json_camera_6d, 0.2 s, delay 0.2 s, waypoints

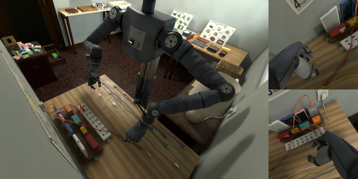R -245 -19 831, 43 89 17, -89 38 25, 15, tips 15 26 124, 15 68 125, 7 43 75, -10 40 66, -22 39 60. L -18 263 700, -16 66 74, 71 -44 55, 9, tips 18 -29 106, 18 -62 108, 6 -43 74, -10 -40 66, -22 -39 60. Base. Camera 856, 12 -68 -72
{"right": {"position": [-0.245, -0.019, 0.831], "rotation": [-0.154, 0.256, -0.954, -0.892, 0.380, 0.246], "gripper": 0.015, "thumb": [0.015, 0.026, 0.124], "index": [0.015, 0.068, 0.125], "middle": [0.007, 0.043, 0.075], "ring": [-0.010, 0.040, 0.066], "little": [-0.022, 0.039, 0.060]}, "left": {"position": [-0.018, 0.263, 0.700], "rotation": [-0.686, -0.609, 0.397, 0.710, -0.441, 0.549], "gripper": 0.009, "thumb": [0.018, -0.029, 0.106], "index": [0.018, -0.062, 0.108], "middle": [0.006, -0.043, 0.074], "ring": [-0.010, -0.040, 0.066], "little": [-0.022, -0.039, 0.060]}, "base": [0.000, 0.000, 0.000]}

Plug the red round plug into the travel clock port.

{"right": {"position": [-0.223, -0.016, 0.815], "rotation": [-0.217, 0.290, -0.932, -0.831, 0.447, 0.332], "gripper": 0.014, "thumb": [0.015, 0.026, 0.123], "index": [0.015, 0.068, 0.125], "middle": [0.006, 0.043, 0.073], "ring": [-0.010, 0.040, 0.066], "little": [-0.021, 0.038, 0.059]}, "left": {"position": [0.013, 0.312, 0.706], "rotation": [-0.683, -0.628, 0.373, 0.707, -0.439, 0.555], "gripper": 0.006, "thumb": [0.018, -0.032, 0.106], "index": [0.018, -0.060, 0.107], "middle": [0.006, -0.043, 0.074], "ring": [-0.010, -0.040, 0.065], "little": [-0.022, -0.039, 0.059]}, "base": [0.000, 0.000, 0.001]}
